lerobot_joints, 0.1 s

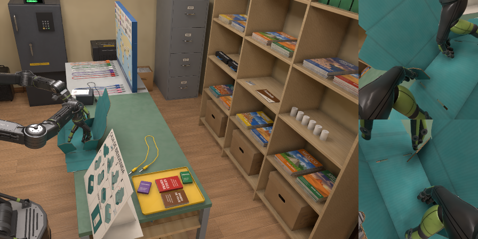R joints 75 20 -81 78 72 -83 28, 505 -66 889, -42 -23 -88, 78 42 -47, 80, tips 15 0 125, 21 94 125, 4 95 126, -12 95 122, -27 95 107. L joints 60 42 -66 101 54 -63 34, 527 121 909, -4 -9 -100, -91 41 0, 96, tips 15 12 123, 20 -102 125, 4 -106 125, -12 -107 121, -28 -103 103. Torso joints 430. Base. Camera 480 -1515 1899, 35 78 -52, 93 -36 7
{"right_j1.pos": 75.1, "right_j2.pos": 20.5, "right_j3.pos": -81.4, "right_j4.pos": 77.7, "right_j5.pos": 71.6, "right_j6.pos": -82.6, "right_j7.pos": 28.1, "right_grip.pos": 83, "right_thumb_x.pos": 15.3, "right_thumb_y.pos": -0.4, "right_thumb_z.pos": 124.8, "right_index_x.pos": 20.8, "right_index_y.pos": 93.7, "right_index_z.pos": 125.4, "right_middle_x.pos": 3.8, "right_middle_y.pos": 94.5, "right_middle_z.pos": 125.5, "right_ring_x.pos": -12.4, "right_ring_y.pos": 94.7, "right_ring_z.pos": 121.7, "right_little_x.pos": -27.3, "right_little_y.pos": 95.5, "right_little_z.pos": 106.8, "left_j1.pos": 60.0, "left_j2.pos": 41.9, "left_j3.pos": -65.5, "left_j4.pos": 101.5, "left_j5.pos": 54.3, "left_j6.pos": -63.0, "left_j7.pos": 34.0, "left_grip.pos": 100, "left_thumb_x.pos": 14.7, "left_thumb_y.pos": 11.8, "left_thumb_z.pos": 123.1, "left_index_x.pos": 20.2, "left_index_y.pos": -102.5, "left_index_z.pos": 125.2, "left_middle_x.pos": 3.9, "left_middle_y.pos": -106.3, "left_middle_z.pos": 125.3, "left_ring_x.pos": -12.4, "left_ring_y.pos": -106.9, "left_ring_z.pos": 121.3, "left_little_x.pos": -27.6, "left_little_y.pos": -103.2, "left_little_z.pos": 102.8, "t1.pos": 429.9, "forward.pos": 0.0, "left.pos": 0.0, "turn_left.pos": 0.0}

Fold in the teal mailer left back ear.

{"right_j1.pos": 74.5, "right_j2.pos": 19.5, "right_j3.pos": -82.1, "right_j4.pos": 75.6, "right_j5.pos": 71.7, "right_j6.pos": -82.8, "right_j7.pos": 27.6, "right_grip.pos": 100, "right_thumb_x.pos": 15.2, "right_thumb_y.pos": -0.3, "right_thumb_z.pos": 124.8, "right_index_x.pos": 21.7, "right_index_y.pos": 119.0, "right_index_z.pos": 117.3, "right_middle_x.pos": 3.3, "right_middle_y.pos": 105.4, "right_middle_z.pos": 125.2, "right_ring_x.pos": -12.4, "right_ring_y.pos": 94.9, "right_ring_z.pos": 121.7, "right_little_x.pos": -27.3, "right_little_y.pos": 96.0, "right_little_z.pos": 106.4, "left_j1.pos": 59.3, "left_j2.pos": 37.0, "left_j3.pos": -66.8, "left_j4.pos": 97.9, "left_j5.pos": 51.1, "left_j6.pos": -62.7, "left_j7.pos": 35.2, "left_grip.pos": 100, "left_thumb_x.pos": 14.7, "left_thumb_y.pos": 11.4, "left_thumb_z.pos": 123.4, "left_index_x.pos": 21.9, "left_index_y.pos": -107.9, "left_index_z.pos": 123.4, "left_middle_x.pos": 3.7, "left_middle_y.pos": -105.8, "left_middle_z.pos": 125.1, "left_ring_x.pos": -12.3, "left_ring_y.pos": -107.7, "left_ring_z.pos": 121.4, "left_little_x.pos": -27.9, "left_little_y.pos": -104.5, "left_little_z.pos": 101.9, "t1.pos": 429.3, "forward.pos": 0.0, "left.pos": 0.0, "turn_left.pos": 0.0}
